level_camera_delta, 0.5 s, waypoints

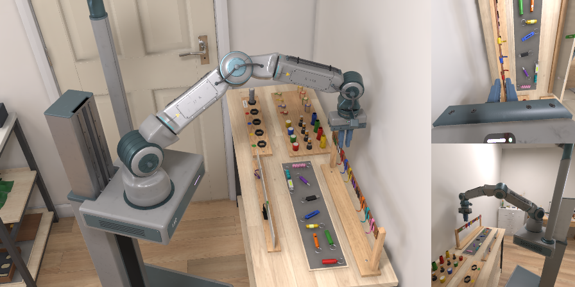R 354 989 1209, 0 100 1, -100 0 -6, 11. Base. Camera 1218, -5 62 78, 100 7 0

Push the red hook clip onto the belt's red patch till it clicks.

R500503500500500501489 B500500500
